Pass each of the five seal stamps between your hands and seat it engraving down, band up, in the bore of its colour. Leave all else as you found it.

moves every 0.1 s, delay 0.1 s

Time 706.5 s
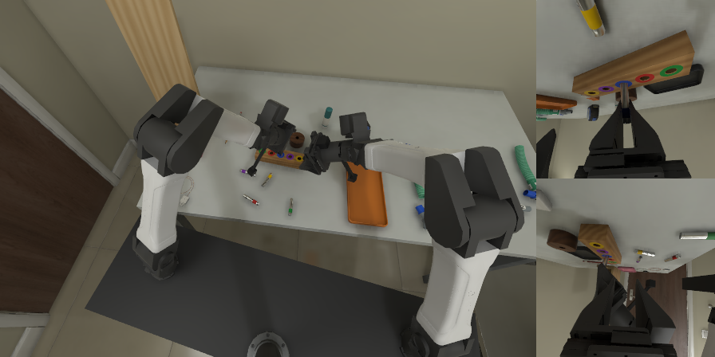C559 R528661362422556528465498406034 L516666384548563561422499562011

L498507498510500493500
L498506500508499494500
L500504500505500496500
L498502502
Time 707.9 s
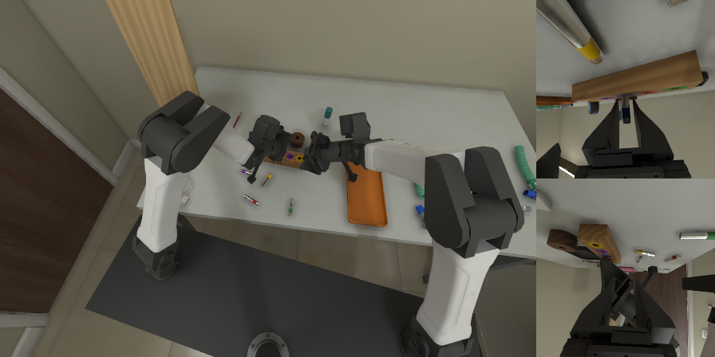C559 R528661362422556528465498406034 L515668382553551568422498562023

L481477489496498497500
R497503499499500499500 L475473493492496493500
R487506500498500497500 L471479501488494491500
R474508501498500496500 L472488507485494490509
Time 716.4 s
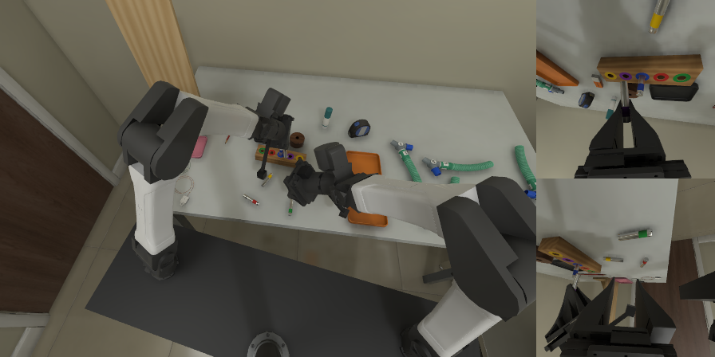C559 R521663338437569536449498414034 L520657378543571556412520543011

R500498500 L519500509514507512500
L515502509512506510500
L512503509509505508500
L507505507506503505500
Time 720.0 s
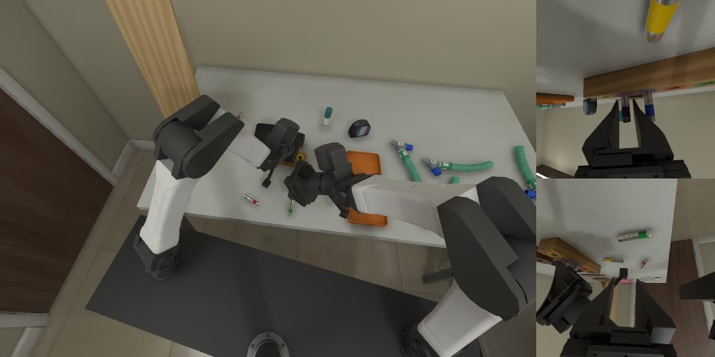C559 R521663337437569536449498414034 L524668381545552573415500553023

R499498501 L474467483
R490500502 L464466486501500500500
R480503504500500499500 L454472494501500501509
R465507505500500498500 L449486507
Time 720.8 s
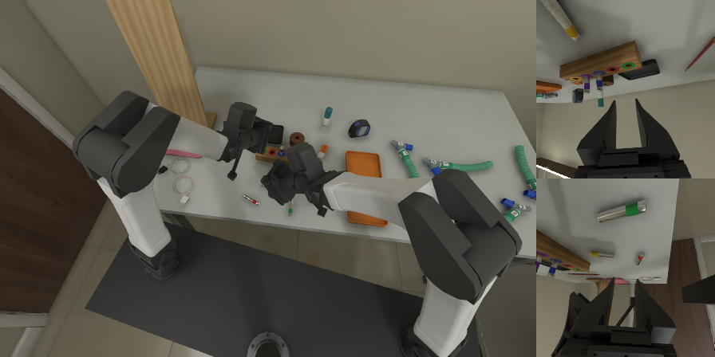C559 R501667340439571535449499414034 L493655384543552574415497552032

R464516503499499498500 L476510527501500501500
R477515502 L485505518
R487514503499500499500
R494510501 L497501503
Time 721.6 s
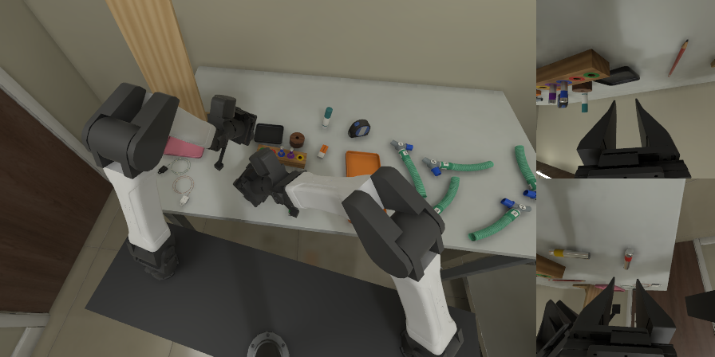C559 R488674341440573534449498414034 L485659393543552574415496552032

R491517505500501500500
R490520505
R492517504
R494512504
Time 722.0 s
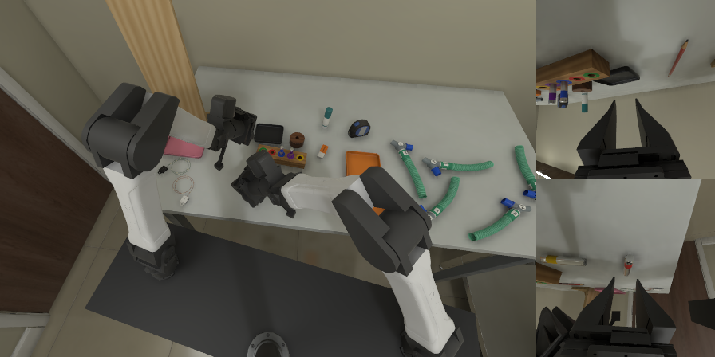C559 R485680343441573534448498414034 L485659393543552574415496552032

R495508503
R497505502
hold
hold
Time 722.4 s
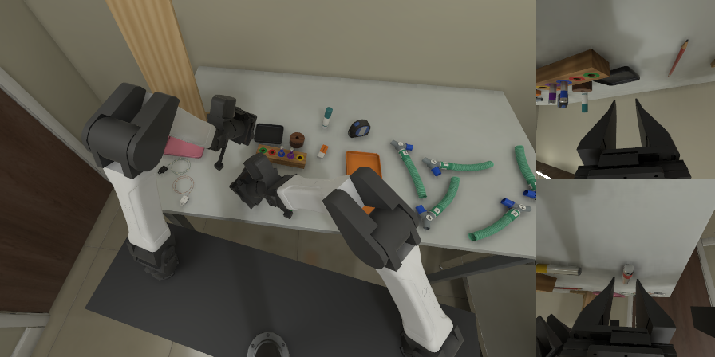C559 R484682344441573534448498414034 L485659393543552574415496552032

R498501500500500500466
hold
hold
hold
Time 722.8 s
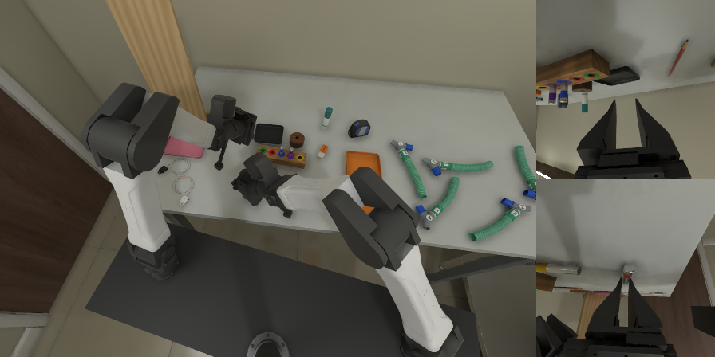C559 R484682344440573534449498414011 L485659393543552574415496552032

R500502499499501500500
R501496499497502500500
R502490497494504501500
R504485496490506502500
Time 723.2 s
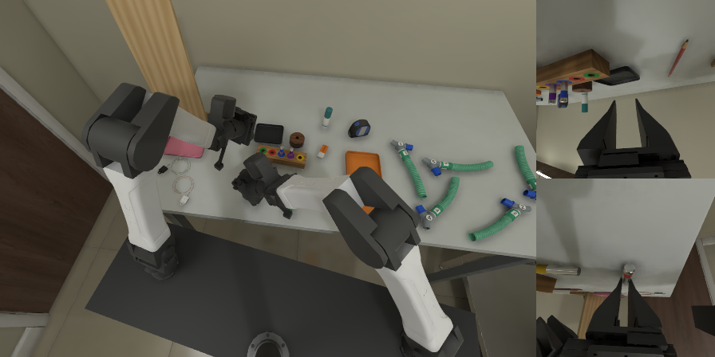C559 R485682343442574533446495416011 L485659393543552574415496552032

R508480498487508503500
R510477500486510504500
R512477501485511505500
R513481501485510505500
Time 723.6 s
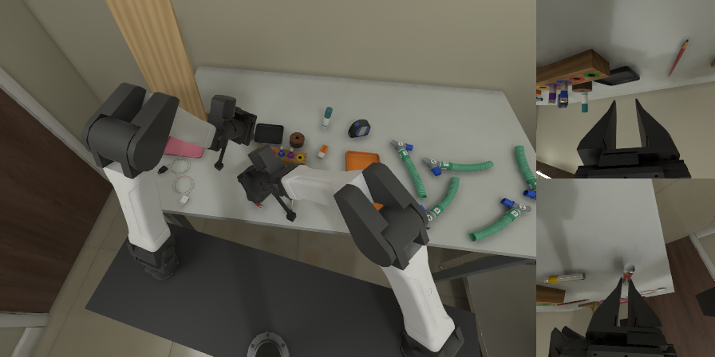C559 R490677341443579524436476426011 L485659393543552574415496552032

R515484500484510505500
R516486499484510505500
R516486500484510504500
R514485500484511504500
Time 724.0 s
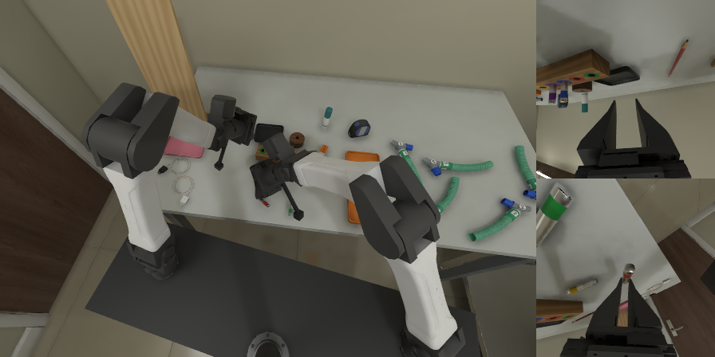C559 R497674339443581512429459443011 L485659393543552574415496552032

R512485501484511505500 L501500499500501500500
R511488500484511505500 L503497487501502502500
R509490500483510504500 L503493473503504505500
R508492500483510504500 L506490459505506508500
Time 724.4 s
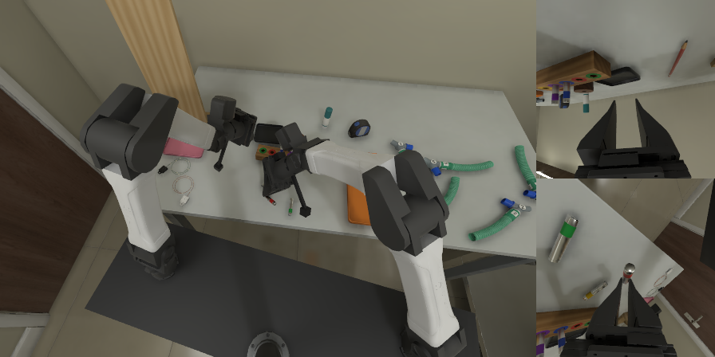C559 R502669339440580503424445465011 L486658388543552574416493554032

R506493500483510504500 L508488453506507510500
R505493500482511504500 L507487450507507511500
R502492501482511504500 L505488450507507510500
R500491501482511504500 L505490449506507510500
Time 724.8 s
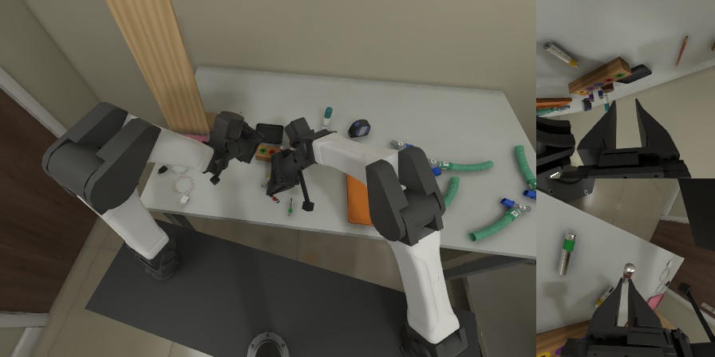C559 R504667339437577493423437491011 L489652369543552574424477561032

R498491502483510504500 L506492450506507511500
R495491503483510504500 L505492449506507511500
R493492503483510504500 L504492448506507511500
R490492503482511504500 L502493452506507510500
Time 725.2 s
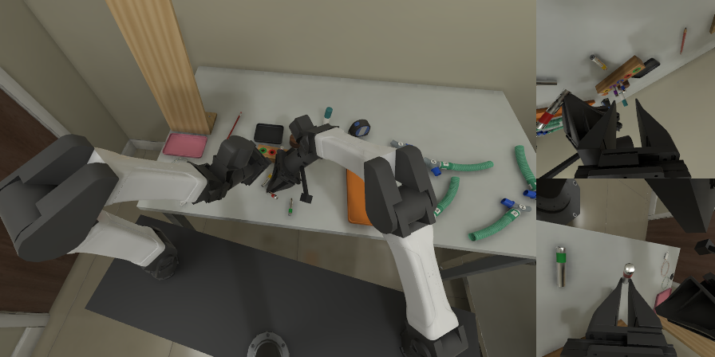C559 R503664340433572485426434516011 L492649349543552574434462565032

R489492504482511504500 L502494458505506509500
R488491504482511504500 L500497469504505507500
R488491505482511504500 L501497478503503505500
R487491505482511504500 L501499487502502503500
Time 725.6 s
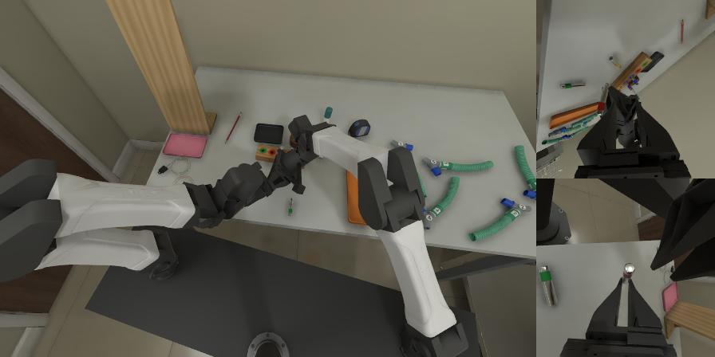C559 R498662341427565478433439542011 L493647335542553574442453567032

R487491506483510505500
R489491506484510504500
R491492506486508504500
R493494506489507503500
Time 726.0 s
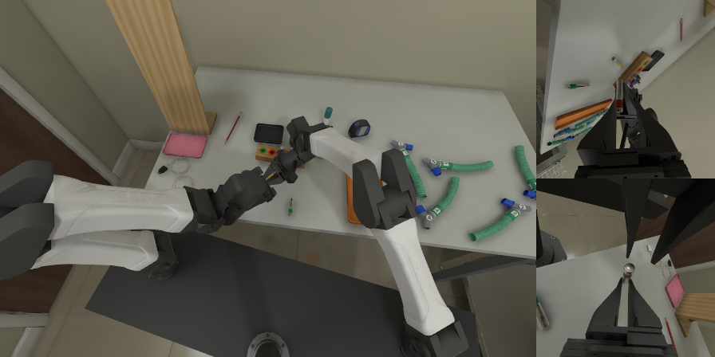C559 R494659343422557475442448563011 L494647334542553574443452567032

R493496503493505503500
R497497503496503502500 L499499499
R499497501
hold
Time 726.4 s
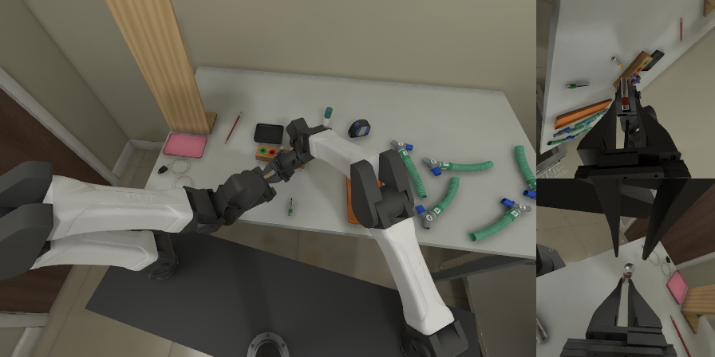C559 R492659344420555474445452568011 L494647334543552574443452567032

hold
L504505506501500501500
L508508511
L510510513
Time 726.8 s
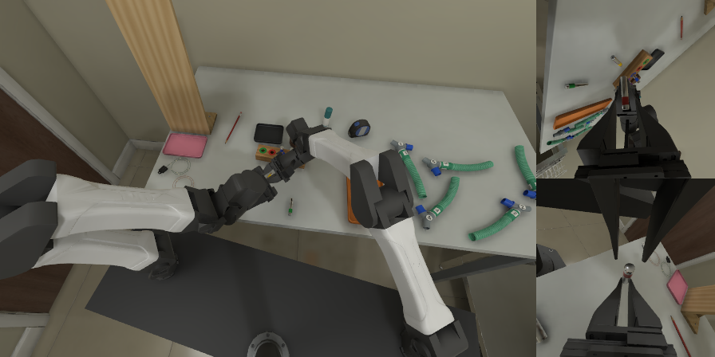C559 R496657340420555474445452568011 L498647332542552574444451567032

L508507512
L507505510
L505504507
L503503504
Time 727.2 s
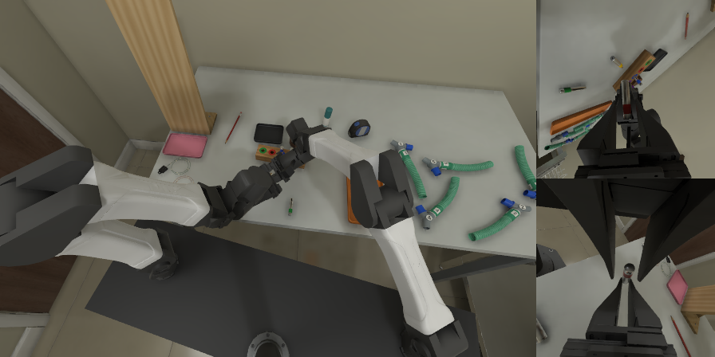C559 R492659344420555475445452568011 L497651340542552574444451567032

hold
hold
L501499501500500500468
hold
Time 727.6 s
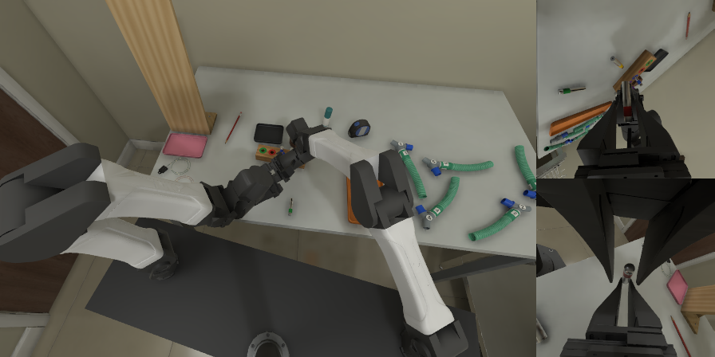C559 R492659344420555475445452568011 L498651340542552574444451567023

hold
hold
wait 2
R499495500499500502518
hold
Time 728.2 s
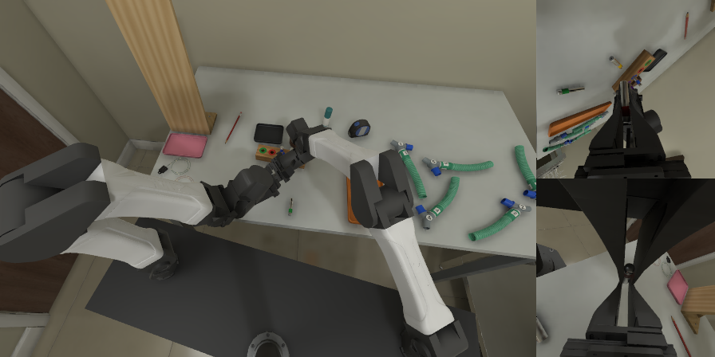C559 R493659344420555474445452568013 L497651340542552575444450566011

R498495500500500501500
hold
R501497503
R510496508
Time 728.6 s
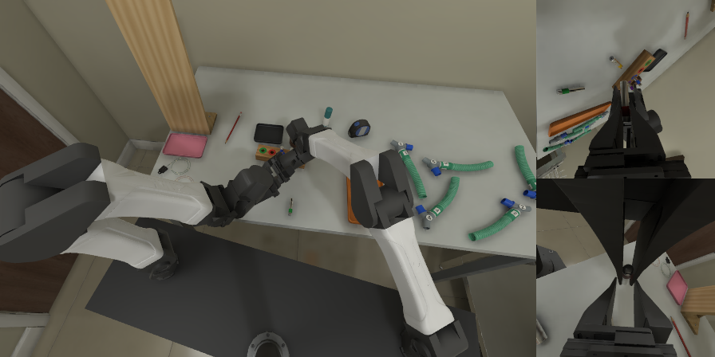C559 R493658344420554474445452569029 L497651340542552575444450566011

R521495513502500500500
R534496513506499495500
R542499508510498489500 L502500501
R543501502513497486500 L505496502499500499500
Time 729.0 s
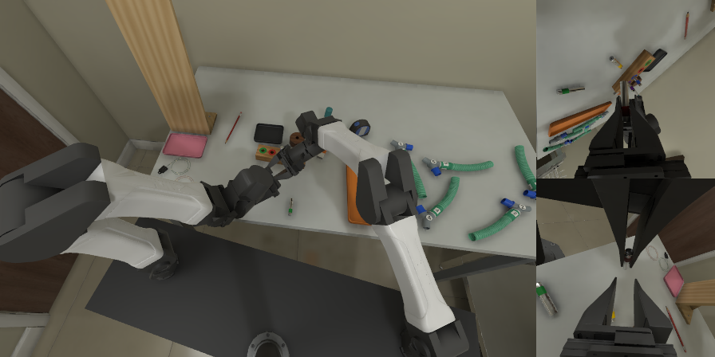C559 R504657348424561478441450564029 L497651340542552574444451566011

R539502498513497485500 L508492507498499497500
R536501497514497485500 L512492522495496494500
R534500497515496485500 L514497539491493492500
R532500496514496485500 L515503551488491491500
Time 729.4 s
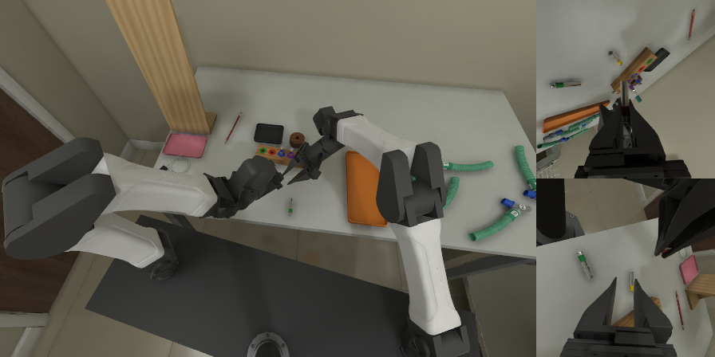C559 R518658348439578489429452551029 L501650348542555572438459567011

R529500495514497485505 L515507556487490490500
R526502494514497485500 L514509556487490490500
R523504495515497485500 L512510555487490490500
R522505498515497485500 L512510553487490490500
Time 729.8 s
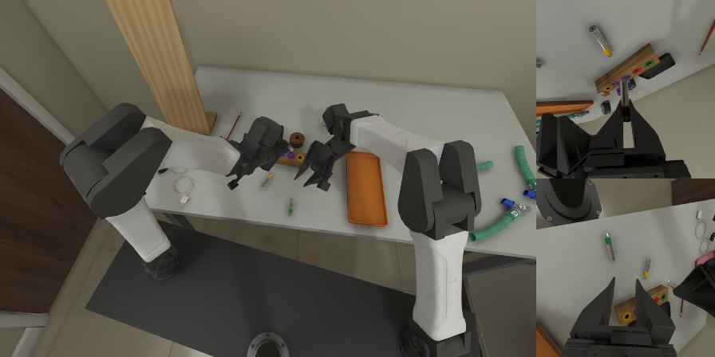C559 R529660346456590503418459539034 L507654370542562567426480564011

R518505498514497485500 L511511549488490491500
R514504497514497486500 L509512540490492493500
R512504495515496486500 L505513530492494495500
R511504494514496486500 L501512518
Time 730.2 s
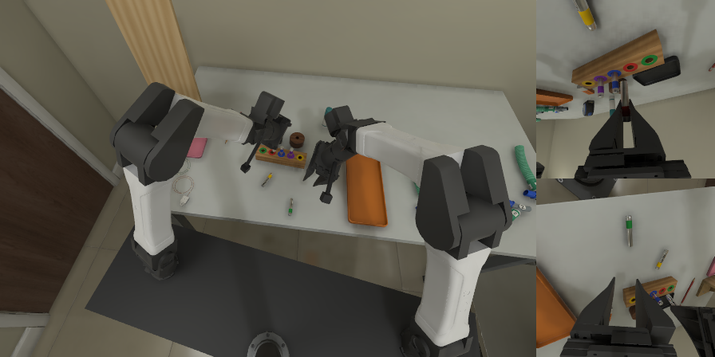C559 R535662345474594520409469528034 L510658385541567562418497558011

R510504495512497487500 L498511509498498499500
R508503497509498490500 L497508503
R506502497507499493500 L499504503
R503500498504499496500 L500501502
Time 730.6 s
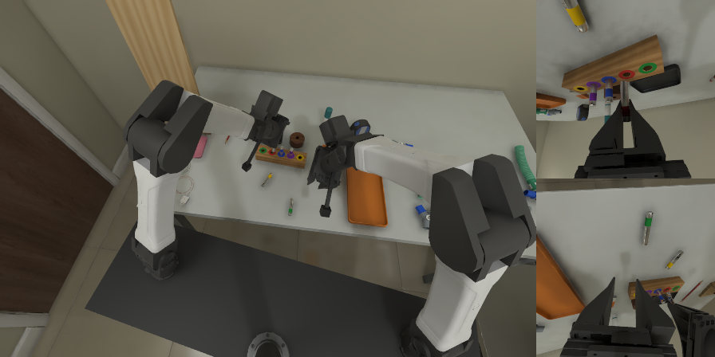C559 R538664344486594532405479522034 L509662387541568561418498557011

L500501502
hold
L500500501
L500500501
R500498500 L498502501
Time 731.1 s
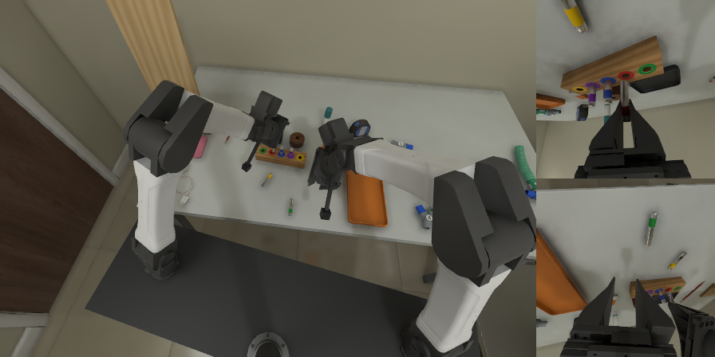C559 R538664343487594533405480522034 L509662387541568561417498556011

L497503500
L495504500
L495503500
L498504501
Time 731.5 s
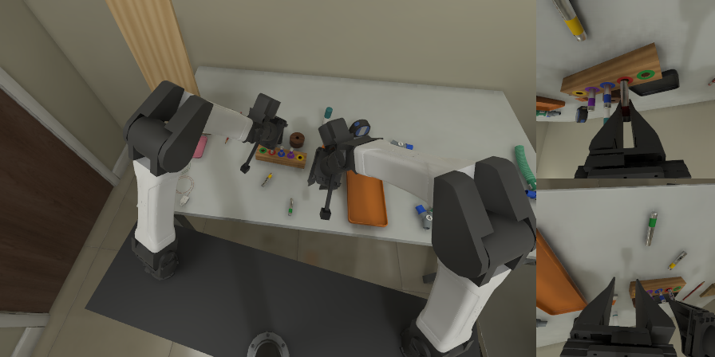C559 R539664343487594533404480522034 L507664386541568561417499556011

L500504502
L501505503
L501507502502500498500
L499508501506500496500
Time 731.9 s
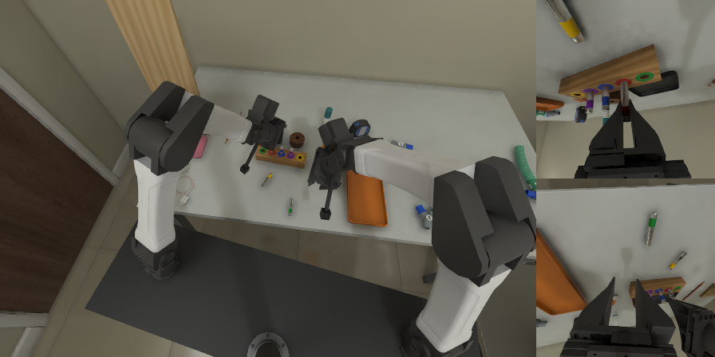C559 R539664343487594533404480522034 L508665387542566563417499556011

L499508498509500493500
L499506498510500493500
L498505499509500494500
L498503501505500496500
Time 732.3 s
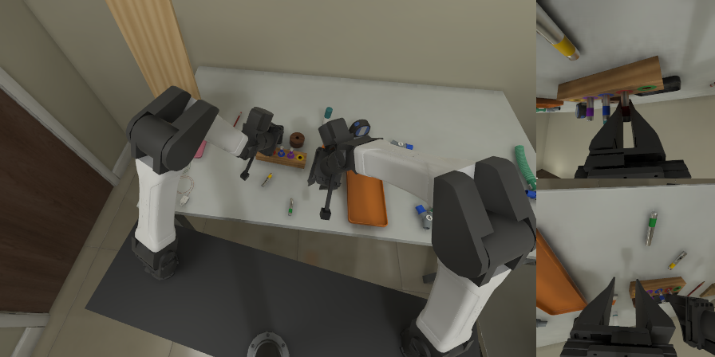C559 R538664343487594533404480522034 L507669386546555569417499556011

L500503501
hold
L500503500
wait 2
L499503500500500500512
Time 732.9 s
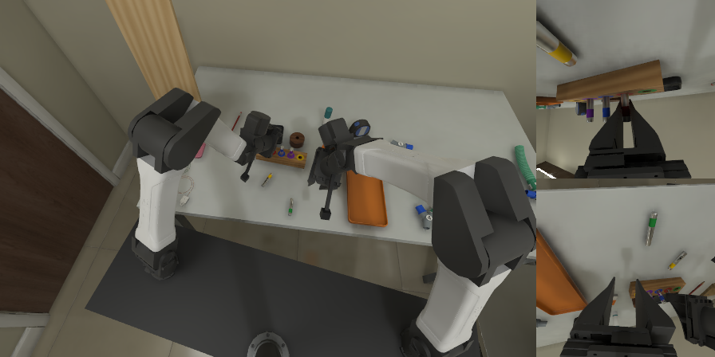C559 R539664343487594533404480522034 L507669386548553570417499556011

hold
hold
hold
R496499498502500498500 L498501498
R489501494505499496500 L495497495
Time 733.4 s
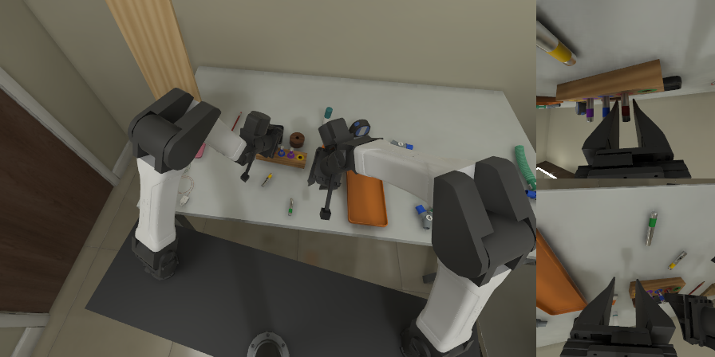C559 R538664343488594533404480521034 L507668387548552571417499556023

R481504488507498493500 L493490491
R475507483509498490500 L492482488
R472509482511498488500 L491478489502502500509
R472510484512497488500 L486479493504504502500
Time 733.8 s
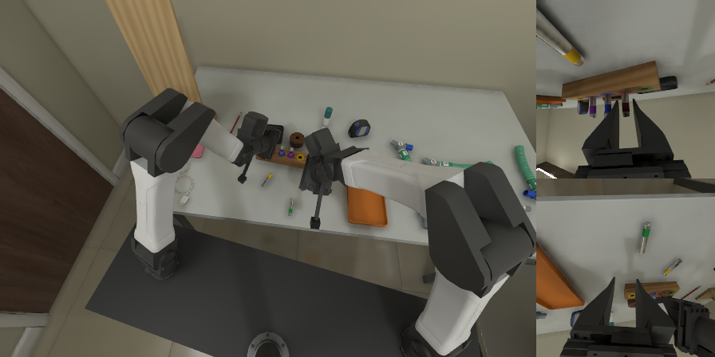C559 R531667338497591542402488517034 L505665383548553570418499557024

R479509490511498489500 L487486497505507504500
R488511496508499491500 L488495501504508504500
R495513499506499492500 L490500503504508504500
R501513500503499494500 L492500503504506503500
